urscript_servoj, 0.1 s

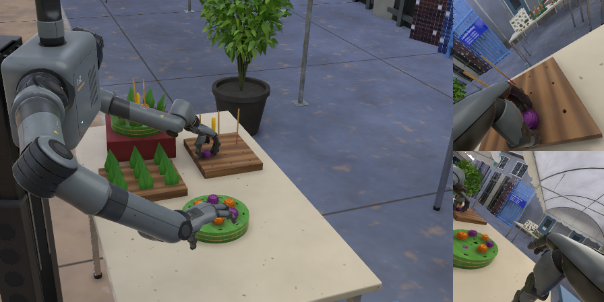R joints 50 85 -89 109 -125 -18 -156, 470 -165 172, 29 41 -87, 66 57 49, 96, tips 17 -13 122, 29 106 123, 6 107 125, -18 107 121. L joints -23 40 -5 104 3 -54 62, 414 490 49, 0 1 -100, -76 -65 0, 48, tips 17 -15 124, 26 -79 125, 6 -79 125, -13 -41 67. Torso joints 767. Base. Camera 547 -1357 1038, -3 88 -47, 100 5 3
servoj([0.8710, 1.4887, -1.5512, 1.9079, -2.1805, -0.3085, -2.7190]) # right
rq_move(0) # right
set_thumb([0.017, -0.013, 0.122]) # right
set_index([0.029, 0.106, 0.123]) # right
set_middle([0.006, 0.107, 0.125]) # right
set_ring([-0.018, 0.107, 0.121]) # right
servoj([-0.3975, 0.6906, -0.0917, 1.8142, 0.0475, -0.9413, 1.0788]) # left
rq_move(128) # left
set_thumb([0.017, -0.015, 0.124]) # left
set_index([0.026, -0.079, 0.125]) # left
set_middle([0.006, -0.079, 0.125]) # left
set_ring([-0.013, -0.041, 0.067]) # left
set_torso([0.767])
set_base([0.000, 0.000, 0.0000])

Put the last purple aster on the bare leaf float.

set_index([0.029, 0.106, 0.124]) # right
rq_move(150) # left
set_thumb([0.017, -0.020, 0.124]) # left
set_index([0.026, -0.074, 0.125]) # left
set_middle([0.006, -0.074, 0.125]) # left
set_ring([-0.013, -0.041, 0.066]) # left
set_base([0.000, 0.000, 0.0002])
